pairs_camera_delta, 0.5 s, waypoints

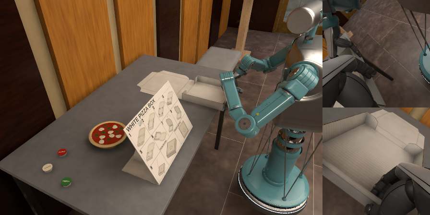R 451 -100 1581, 10 94 34, -88 -8 47, 15, tips 15 31 123, 20 59 124, 4 62 124. L 394 -21 1421, -4 87 50, -48 42 -77, 96, tips 16 12 123, 21 -105 125, 4 -106 125. Base. Camera 885, -2 -81 -59

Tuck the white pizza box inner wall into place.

R: position x=+0 y=+1 z=+1 rotation rx=+0.0 ry=+0.2 rz=-0.3 grip=-15 thumb thumb_x=+2 thumb_y=+26 thumb_z=-10 index index_x=+0 index_y=-15 index_z=-7 middle middle_x=+0 middle_y=-7 middle_z=-3 | L: position x=+0 y=+0 z=+0 thumb thumb_x=+0 thumb_y=+0 thumb_z=+0 index index_x=+0 index_y=-1 index_z=-1 middle middle_x=+0 middle_y=+0 middle_z=+0 | base forward=+0 left=+0 turn_left=+0.0
